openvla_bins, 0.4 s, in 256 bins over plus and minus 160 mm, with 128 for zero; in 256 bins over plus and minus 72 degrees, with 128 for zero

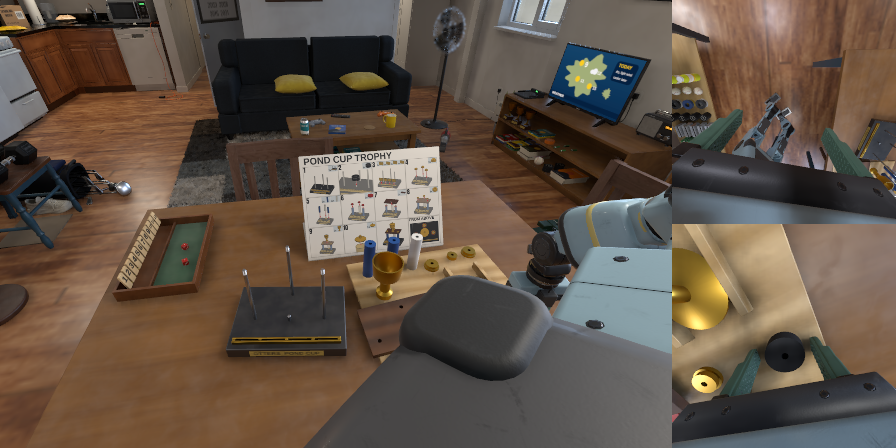R 445 214 780, 0 80 60, 100 -1 1, 70. L -350 238 39, -1 81 59, 7 -59 80, 110. Base. Head -46 37. Camera 1414, 0 -80 -60

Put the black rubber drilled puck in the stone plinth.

129 129 128 128 128 128 70 128 128 128 128 128 128 255 128 128 128 128 128
